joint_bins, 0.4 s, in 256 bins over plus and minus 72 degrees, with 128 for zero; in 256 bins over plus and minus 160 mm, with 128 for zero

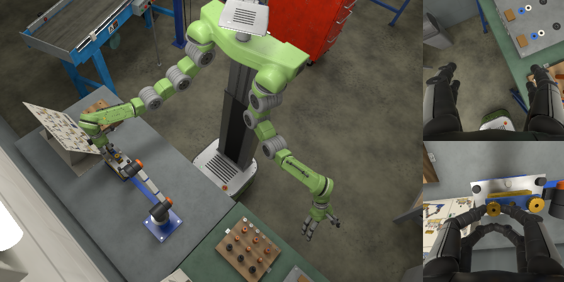R joints 12 50 12 44 131 134 34, 668 -318 187, 0 0 -100, 8 100 0, 19, tips 19 -17 146, 18 18 146, -18 5 141, -18 -5 141. L joints 70 -6 72 56 37 -113 122, 269 719 261, 17 47 -87, 91 -42 -5, 126, tips 18 74 147, 18 -74 147, -18 -74 147, -18 74 147. Torso joints 760. Base. Camera 845 541 1505, -39 -32 -86, -68 73 4

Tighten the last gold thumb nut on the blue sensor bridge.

130 128 122 137 125 133 200 8 128 128 128 128 128 128 128 128 128 128 128 128 128 128 128 128 128 128 128 255 128 128 128 128 128 128 128 128 128 128 128 128 128 128 128 128
